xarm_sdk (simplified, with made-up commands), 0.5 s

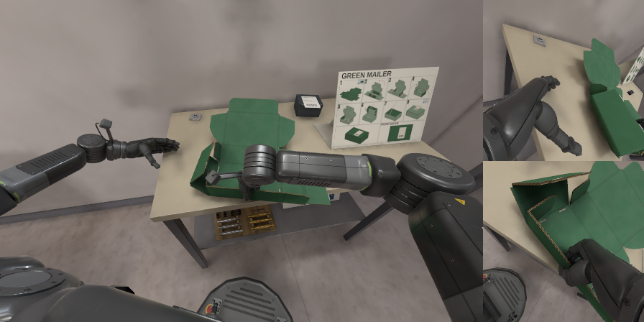R 368 74 904, -23 -11 -97, 88 40 -25, 0, tips 16 47 120, 19 64 125, 4 61 124, -12 59 121, -28 61 109. L 462 389 939, -2 -91 -42, -98 -8 21, 96, tips 15 26 115, 21 -119 115, 4 -121 117, -12 -121 113, -28 -117 92. Base. Head 13 45. Camera 91 23 1384, 66 16 -73, 23 -97 -1
right.set_servo_cartesian([367.7, 74.2, 903.9, -165.3, 0.4, 114.8])
right.set_gripper_position(0)
right.move_thumb(16.3, 47.4, 120.4)
right.move_index(19.1, 63.9, 124.7)
right.move_middle(3.9, 60.8, 123.8)
right.move_ring(-12.3, 58.6, 121.4)
right.move_little(-27.5, 60.6, 109.1)
left.set_servo_cartesian([461.7, 389.0, 938.9, 154.1, -61.9, -62.3])
left.set_gripper_position(850)
left.move_thumb(15.1, 26.1, 114.7)
left.move_index(21.1, -119.4, 115.4)
left.move_middle(3.6, -120.6, 116.7)
left.move_ring(-12.3, -120.6, 113.2)
left.move_little(-28.4, -117.4, 91.9)
base.move(0.0, 0.0, 0.0)
head.move(13.1, 44.8)

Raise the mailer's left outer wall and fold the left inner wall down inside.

right.set_servo_cartesian([370.6, 74.8, 903.2, -164.8, 0.3, 107.3])
right.move_thumb(13.8, 67.3, 108.6)
right.move_index(19.7, 45.0, 117.8)
right.move_middle(4.3, 57.3, 122.6)
left.set_servo_cartesian([476.2, 368.9, 936.0, 157.5, -64.8, -69.3])
left.set_gripper_position(848)
left.move_thumb(14.8, 25.7, 115.0)
left.move_index(21.7, -119.1, 116.3)
left.move_middle(3.5, -120.6, 116.8)
left.move_ring(-12.2, -119.7, 113.3)
left.move_little(-28.2, -117.5, 91.7)
base.move(0.2, 0.3, 0.0)
